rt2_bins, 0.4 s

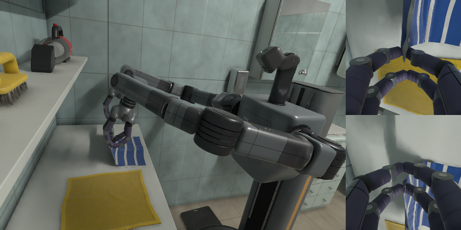R 661 -530 1004, 35 0 -94, -94 0 -35, 0, tips 22 -6 176, 22 6 177, -22 8 178, -22 -9 177. L 660 -213 1004, 34 0 -94, -94 1 -34, 0, tips 22 7 177, 22 -11 177, -22 1 173, -22 14 173. Camera 690 588 1445, -32 -88 -35, -95 30 11

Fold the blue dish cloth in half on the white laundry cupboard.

0 128 128 128 128 128 128 255 128 128 128 128 128 128 128 128 128 128 128 128 128 128 128 128 128 128 255 128 128 128 128 128 128 128 128 128 128 128 128
